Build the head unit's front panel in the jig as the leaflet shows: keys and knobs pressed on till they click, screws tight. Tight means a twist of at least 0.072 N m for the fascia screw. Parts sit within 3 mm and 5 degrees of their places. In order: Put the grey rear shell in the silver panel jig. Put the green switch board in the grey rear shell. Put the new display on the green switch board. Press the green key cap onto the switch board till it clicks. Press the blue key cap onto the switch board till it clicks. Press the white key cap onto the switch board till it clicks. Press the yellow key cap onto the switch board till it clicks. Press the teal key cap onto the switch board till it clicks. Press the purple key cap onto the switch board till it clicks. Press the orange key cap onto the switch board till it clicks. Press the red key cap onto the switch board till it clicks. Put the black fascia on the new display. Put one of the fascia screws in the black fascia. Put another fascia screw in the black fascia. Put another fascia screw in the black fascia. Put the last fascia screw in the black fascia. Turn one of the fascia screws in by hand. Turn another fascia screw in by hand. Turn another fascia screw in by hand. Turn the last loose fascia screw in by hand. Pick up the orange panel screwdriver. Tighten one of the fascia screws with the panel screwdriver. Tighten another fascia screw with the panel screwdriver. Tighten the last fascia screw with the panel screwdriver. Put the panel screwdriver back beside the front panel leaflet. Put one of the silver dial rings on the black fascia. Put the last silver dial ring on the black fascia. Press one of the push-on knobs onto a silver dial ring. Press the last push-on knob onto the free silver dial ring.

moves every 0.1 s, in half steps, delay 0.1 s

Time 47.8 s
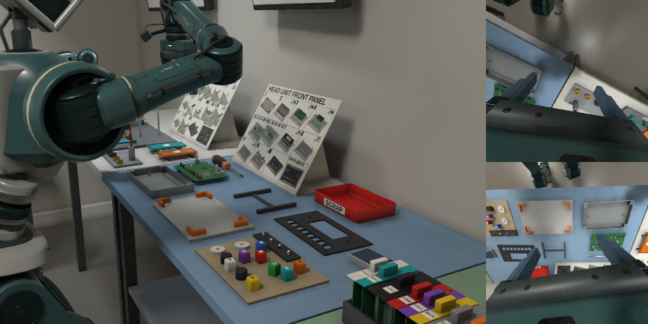C516 R455546587500600500436500577110e486521524 L381587659508599490435513575110e307540632

L535518495505514503500e530510520
L537512498507516504500e535504523
L533510498507514504500e533500520
Re500502500 L524508500507512504500e524496514
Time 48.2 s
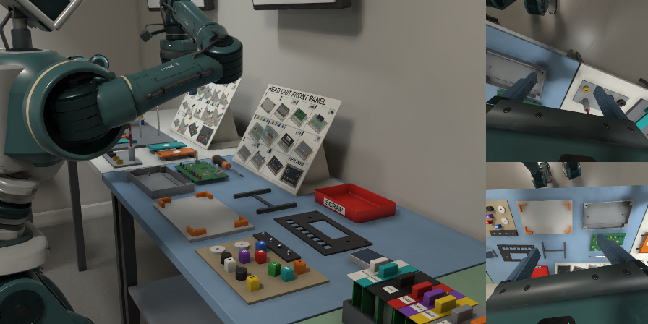C516 R455546587500600500436500577110e486520524 L388590658505600494443508582110e314542637

L522506500507510504500e523496513
L518502502507508504500e517496511
L513502502505506503500e513494509
L509500501503506502500
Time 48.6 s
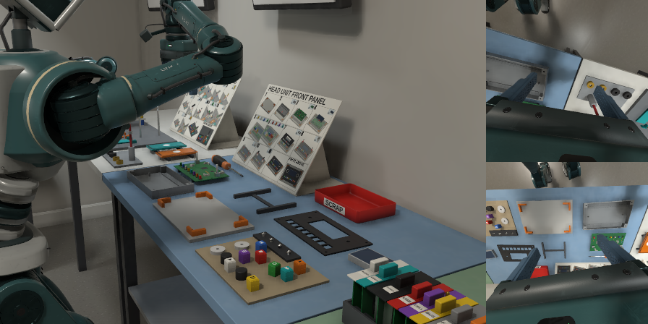C516 R455546587500600500436500577110e486520524 L393591658501600498449502586110e319542639

L507500500503504502500
hold
hold
hold
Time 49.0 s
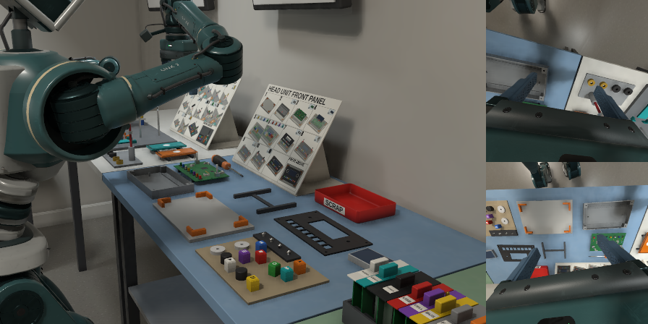C516 R455546587500600500436500577110e486520524 L394591658500600500451500587110e321541640

R509508487e511496483 L516508498500500500460
R522520471e524492461 L534520496500500500460
R541534450e538486429 L560534493500500500460
R553544432e543484408 L578546492500498500460
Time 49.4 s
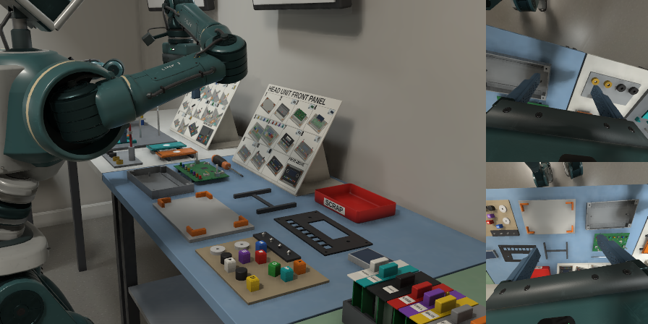C516 R458549583501600501436500577110e488520520 L399594657500600500451500587094e324542641

R559548424e539482396 L586552490500498500460
R559548424e534500400 L580554491500500500460
R559550424e532524406 L559556494501500498463
R559552424e527536410 L533554498
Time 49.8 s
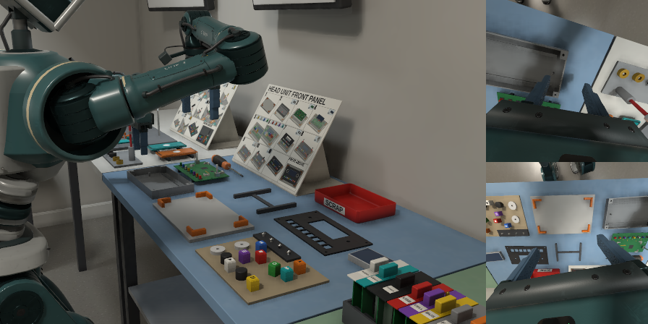C516 R471559567501600501436500577110e497517499 L416606655499600500451500587058e341546646

R560550422 L513542499
R560550422 L503528499
R560552422 L501514498
R560552422 L498506499
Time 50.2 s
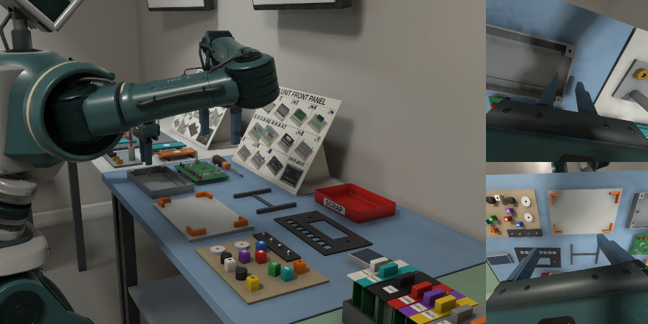C516 R484570550500600501436500577110e501526479 L419614655500600500450500587034e345550646

R560550422
R560550422
R559552424e480522419
R559552424499500502500e476524424
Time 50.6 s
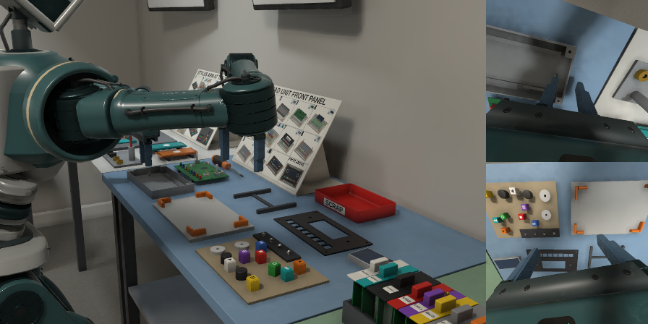C516 R497581533500600501436500577110e499533460 L419614655500600500450500587034e345550646

R557548425
R556546427
R544536443
R528526461
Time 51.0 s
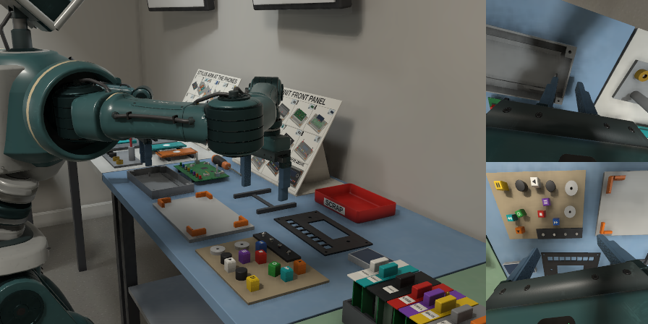C516 R509592518499600500436499577110e494538445 L419614655500600500450500587034e345550646

R514512483
hold
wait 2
R500500500
L502500501500500500484
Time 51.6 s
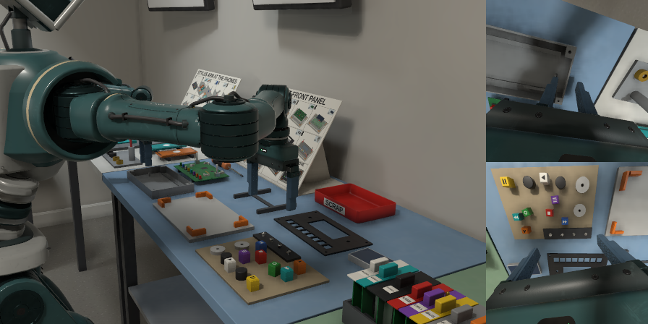C516 R512594514500600500436499577110e492539441 L419614655500600500450500587034e345550646

L500506500
L500514500
L499526502
L499532502
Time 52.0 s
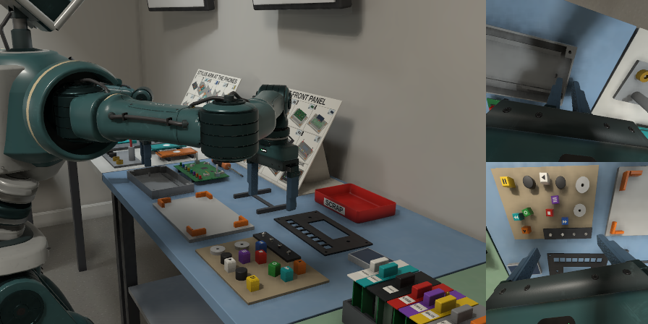C516 R512594514500600500436499577110e492539441 L419615655500600500450500587018e345550646

L498530499
L500520500
L500510500
hold
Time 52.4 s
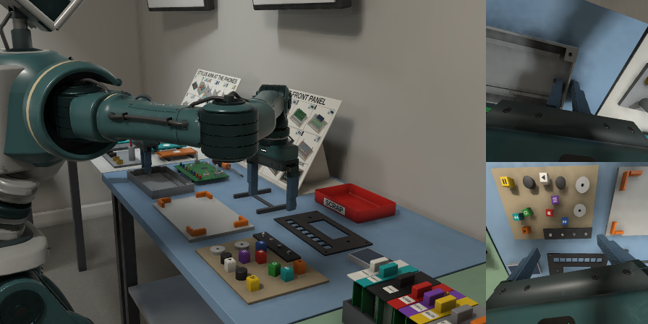C516 R512594514500600500436499577110e492539441 L419621655500600500450500587018e346552645

L500500500
L500500500500500500482
hold
hold
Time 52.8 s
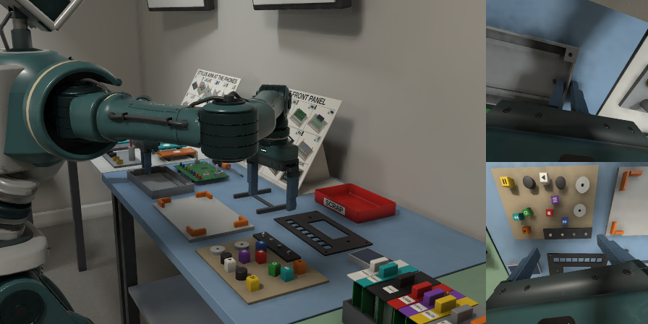C516 R512594514500600500436499577110e492539441 L419622655500600500450500587009e346552645

hold
hold
hold
L500492500
L500478500
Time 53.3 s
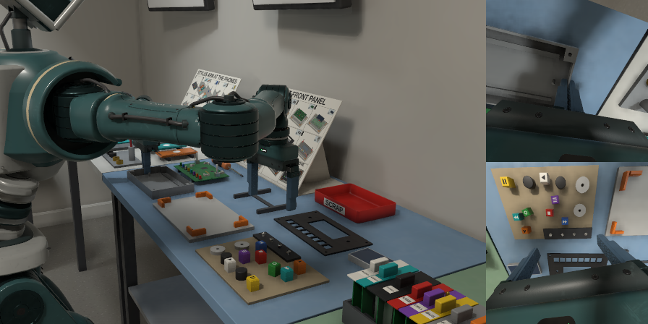C516 R512594514500600500436499577110e492539441 L419622655500600500450500587002e346552645

L500454500e498478503
L500432500
L507424490
L515434474
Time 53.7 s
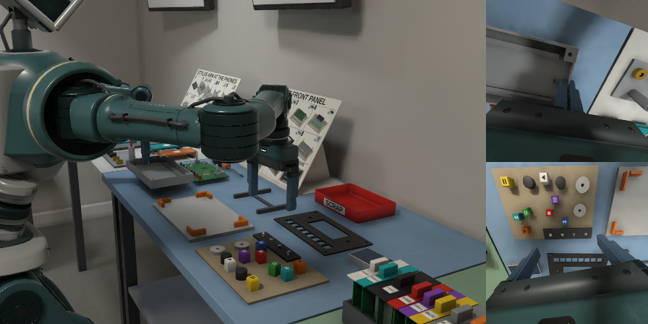C516 R512594514500600500436499577110e492540441 L419611655500600501450499587002e345549646

L528456451
L543478425
L553492408
L556498403498502499500e563504499
